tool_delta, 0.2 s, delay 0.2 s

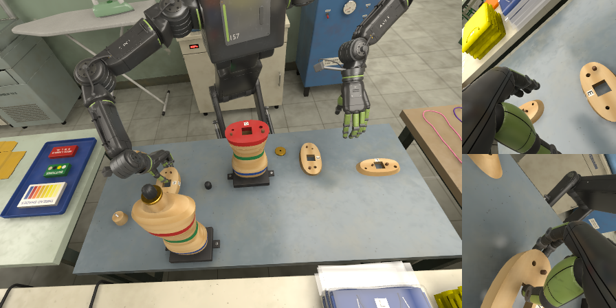R -314 683 467, 25 97 -4, -2 5 100, 47, tips 15 16 124, 24 77 125, 6 79 125, -10 43 56, -22 42 51. L 311 593 564, 1 100 0, -1 0 100, 96, tips 15 10 124, 21 -101 126, 3 -104 125, -13 -105 122, -28 -103 103. Base. Camera 738, -9 78 61, 99 11 0

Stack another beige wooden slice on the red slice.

R503501512500501499485t502526494i499487498m500487497r500500500l501499501 L500500500500500500499t500500500i500498499m500500500r500500500l500500500 B500500500
